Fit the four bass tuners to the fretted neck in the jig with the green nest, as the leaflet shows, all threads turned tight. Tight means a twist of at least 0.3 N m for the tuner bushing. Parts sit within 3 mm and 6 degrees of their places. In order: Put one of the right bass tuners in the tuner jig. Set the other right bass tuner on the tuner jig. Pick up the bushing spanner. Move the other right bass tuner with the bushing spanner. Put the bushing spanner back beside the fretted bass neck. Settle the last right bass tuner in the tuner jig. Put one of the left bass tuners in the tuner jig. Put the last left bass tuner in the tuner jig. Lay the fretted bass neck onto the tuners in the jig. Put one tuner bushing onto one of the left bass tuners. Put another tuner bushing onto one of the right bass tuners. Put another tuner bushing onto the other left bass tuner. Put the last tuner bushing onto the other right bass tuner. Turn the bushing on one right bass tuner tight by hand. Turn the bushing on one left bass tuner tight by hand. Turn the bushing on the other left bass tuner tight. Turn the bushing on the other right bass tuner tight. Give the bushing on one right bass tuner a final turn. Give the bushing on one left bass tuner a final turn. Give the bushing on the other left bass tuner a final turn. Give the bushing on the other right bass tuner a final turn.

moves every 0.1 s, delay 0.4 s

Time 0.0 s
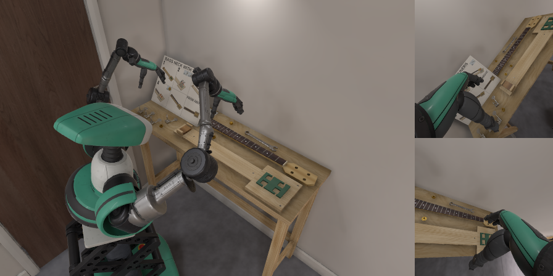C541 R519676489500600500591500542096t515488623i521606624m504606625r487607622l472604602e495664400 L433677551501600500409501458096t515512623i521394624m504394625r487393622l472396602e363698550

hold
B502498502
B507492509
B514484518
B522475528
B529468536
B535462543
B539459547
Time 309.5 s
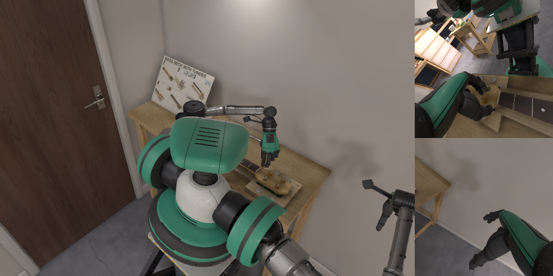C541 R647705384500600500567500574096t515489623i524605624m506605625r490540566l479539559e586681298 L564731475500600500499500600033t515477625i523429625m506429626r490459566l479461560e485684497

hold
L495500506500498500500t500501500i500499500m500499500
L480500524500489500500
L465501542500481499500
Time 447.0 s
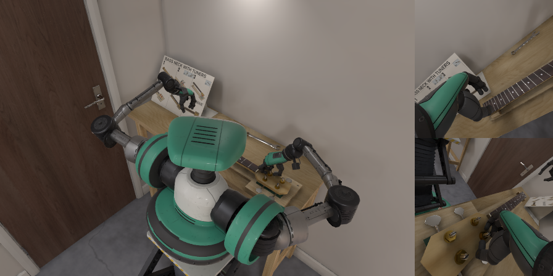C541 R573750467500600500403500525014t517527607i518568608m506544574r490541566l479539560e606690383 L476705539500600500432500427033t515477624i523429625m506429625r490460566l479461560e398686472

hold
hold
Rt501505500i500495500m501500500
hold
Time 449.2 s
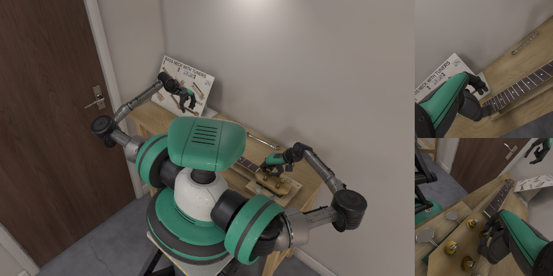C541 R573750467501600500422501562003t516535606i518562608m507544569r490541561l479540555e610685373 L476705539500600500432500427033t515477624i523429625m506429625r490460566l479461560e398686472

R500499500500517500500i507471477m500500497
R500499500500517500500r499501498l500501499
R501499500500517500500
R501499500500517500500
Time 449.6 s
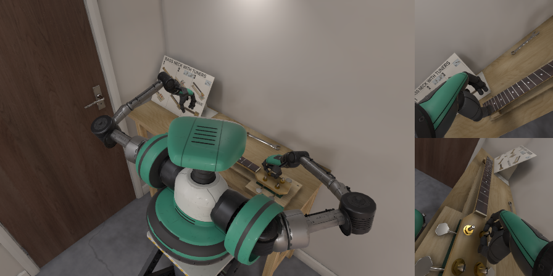C541 R573750467500600500451501587003t516536606i518563608m507544565r490541558l479540552e611679370 L476705539500600500432500427033t515477624i523429625m506429625r490460566l479461560e398686472

R501500500500518500500
R501500500500518500500
R501500500500518500500e499495502
R502500500500518500500
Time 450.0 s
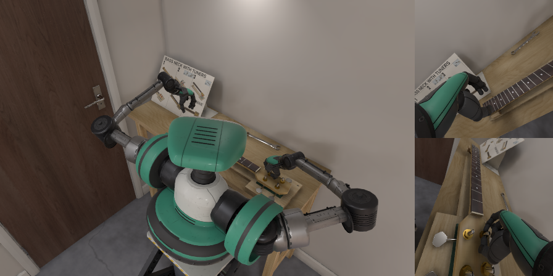C541 R573750467501600500469500595003t515536607i518563608m507544563r490542556l478541551e610675369 L476705539500600500432500427033t515477624i523429625m506429625r490460566l479461560e398686472

R502500500500514500500
R503500500500508500500
hold
R503500500499502500500t512528476m500501499r500501499l500501499
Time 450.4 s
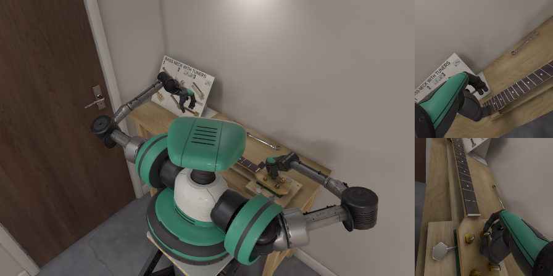C541 R573750467501600500491500600003t512536607i518564608m507544563r490542556l478541551e610673370 L476705539500600500432500427033t515477624i523429625m506429625r490460566l479461560e398686472

hold
hold
Rt510523484i504476484
Rt504509496i501491496
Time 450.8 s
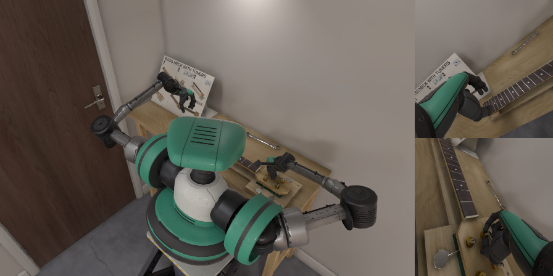C541 R573750467501600500500500600003t511536607i519564608m507544563r490542556l478541551e610674370 L476705539500600500432500427033t515477624i523429625m506429625r490460566l479461560e398686472

R503500500t500499500i500501500
Rt500499500
Rt499498500i499503500
Rt499497500i499503500
Rt500492501i499506500m500499502r500499502l500499501
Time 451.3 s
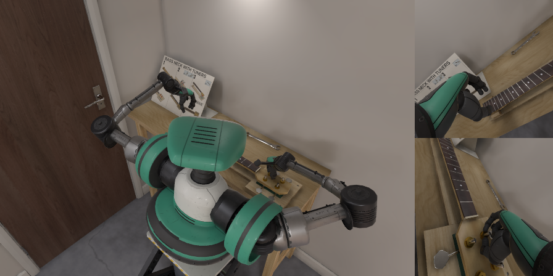C541 R573749467500600500501500600004t511535607i519563609m507545562r490543555l478542550e610674370 L476705539500600500432500427033t515477624i523429625m506429625r490460566l479461560e398686472

Rt503493501i499504499m500499506r500499504l501498505
Rt505495500i499501499m500499508r500498507l500498503
Rt505498499m500499507l501498505
R500499500500498500500i500498500m500500506l500500503
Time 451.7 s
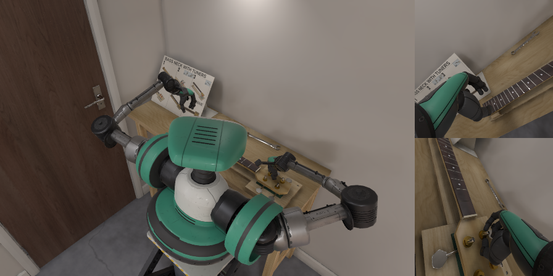C541 R574750467501600500502500600011t511530607i518568609m507544563r490542556l478542551e610674370 L476705539500600500432500427033t515477624i523429625m506429625r490460566l479461560e398686472

R500494500500486500500r500500502l500500503e499491498
R500487500500473500500r500500502l500500503e499487495
R501483500500466500500t501500500m500500501r500500502
R501481501501465500500r500500502e503514495
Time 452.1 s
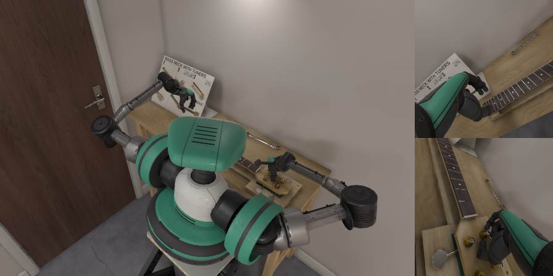C541 R574750467500600500501500600014t516527607i517568608m507543571r490540562l478539556e610674370 L476705539500600500432500427033t515477624i523429625m506429625r490460566l479461560e398686472

R501482500501464500500r500500502l501500501e504528499
R495487494500461500500
R488494487500457500500
R482498483500454500500
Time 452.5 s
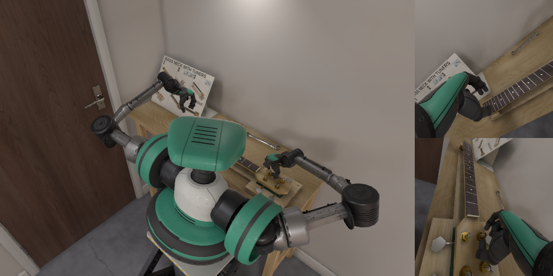C541 R574743467501600500455501589014t517527606i517567608m507544574r490540565l478539559e610673368 L476705539500600500432500427033t515477624i523429625m506429625r490460566l479461560e398686472

R481500483499454500500
R487504488499468500500e496507517
R494509494499485500500
R499514498
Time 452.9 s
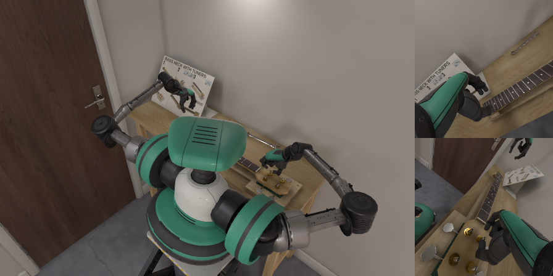C541 R570740463501600500417500555014t517527606i517567608m507544574r490540566l479539559e611683371 L476705539500600500432500427033t515477624i523429625m506429625r490460566l479461560e398686472

R500516499
R501516500
R501514500
R500511500
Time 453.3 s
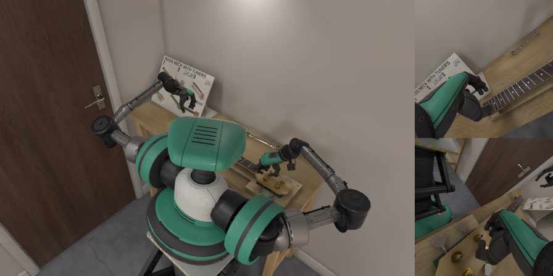C541 R566743460500600500404501529014t517527606i517567608m507544574r490540566l479539559e609685375 L476705539500600500432500427033t515477624i523429625m506429625r490460566l479461560e398686472

hold
R500502500
Rm499500501
hold
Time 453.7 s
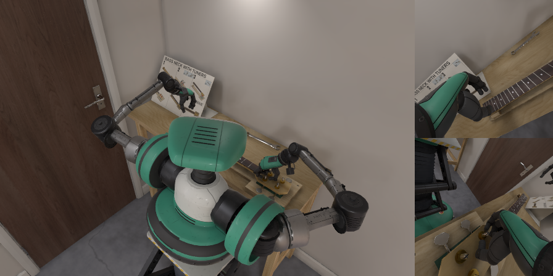C541 R566749460500600499404501529014t517527606i517567608m507544574r490540566l479539559e609688376 L476705539500600500432500427033t515477624i523429625m506429625r490460566l479461560e398686472

hold
Rt500504500i500495500
Rt500505500
Ri500495500
Ri501495500
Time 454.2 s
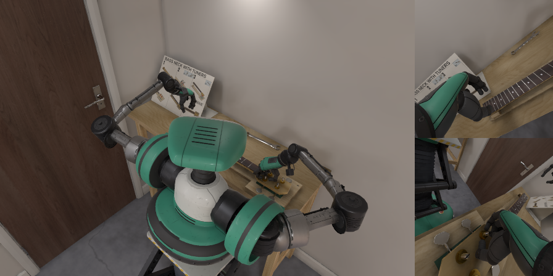C541 R566750460501600499404501529014t517527606i517567608m506543574r490540566l479539559e609688376 L476705539500600500432500427033t515477624i523429625m506429625r490460566l479461560e398686472

Ri500499500
Rt500501500
Rt501502500
Rt500503500i500500499
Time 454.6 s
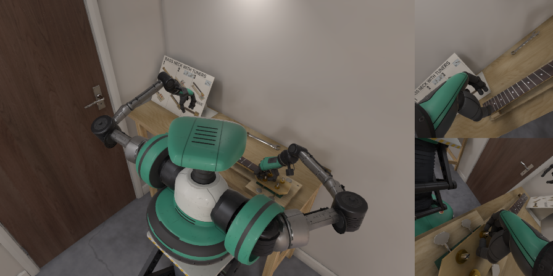C541 R566750460501600499404501529006t517532606i518563609m506543574r490540566l479539559e609688376 L476705539500600500432500427033t515477624i523429625m506429625r490460566l479461560e398686472

Rt500503500
Rt500503500
Rt500501499i500496499
Rt502513492i503485492m501500498r500500498l500500498
Rt503523484i505476484m501500497r500500497
Rt503522485i505477485l501500497
R499500499501505500500t503524483i505475483m500500497r500500497
R499500499501517500500t504527480i506473480m500500497r500500497l501501498
R499500499500527500500t504528478i506473478m500500497l500500498e505490481
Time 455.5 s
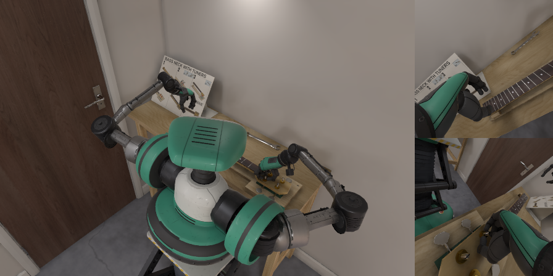C541 R566750460501600499404501529003t518535606i518563608m506544573r490540564l479540558e609688376 L476705539500600500432500427033t515477624i523429625m506429625r490460566l479461560e398686472

R500500500500532501500t505528478m500500497r500500497l500500498
R500500500500533501500m500500497l500500498
R500500500501534500500i506472478m500500497r500501497l500501498
R500499500501531500500e501480489
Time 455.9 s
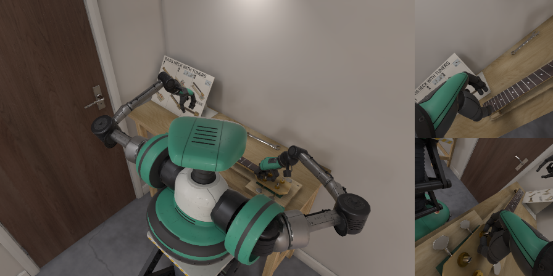C541 R566750459501600499415501552003t516535606i518563608m507544569r490540561l479540555e610687371 L476705539500600500432500427033t515477624i523429625m506429625r490460566l479461560e398686472

R499499500500525501500m500500497r500501498l500501498
R500499501500520501500
R500499501500518500500
R500499500500517500500m500501499r500501499l500501499
